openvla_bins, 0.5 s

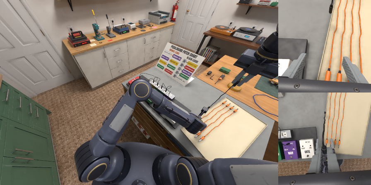R 423 -46 396, 12 57 82, 65 58 -49, 10. L 388 182 633, 56 12 82, 61 61 -50, 75. Base. Camera 688, 0 -64 -77

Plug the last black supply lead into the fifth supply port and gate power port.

126 128 128 128 127 129 0 128 128 128 128 128 128 175 128 128 128
